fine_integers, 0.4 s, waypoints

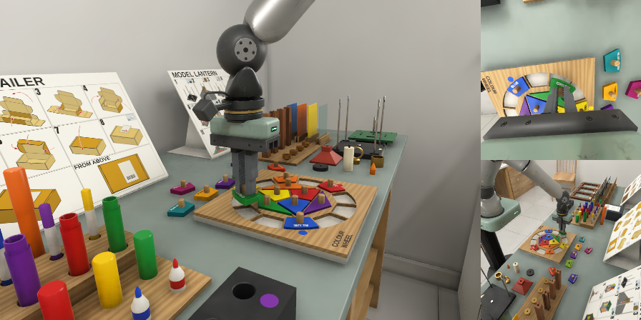R 534 68 844, 0 0 -100, 100 -5 0, 11. Base. Camera 284 486 1040, 50 -81 -29, -86 -52 -3
53432,6799,84366,-22765,-21641,14,1077,0,0,0

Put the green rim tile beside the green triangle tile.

52999,7088,83027,-22569,-21858,-21,0,-7,-8,0
